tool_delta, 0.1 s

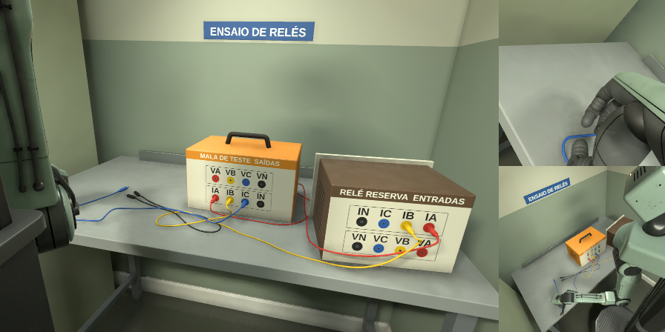R -577 404 753, 0 100 0, -24 0 97, 10, tips 22 36 129, 23 77 131, 8 52 89, -14 48 80. Base. Camera 1271, 1 31 95, 100 -4 0

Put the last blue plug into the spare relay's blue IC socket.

R498505481500500505501t500499500i500501500m500500500r500500500 B500500500
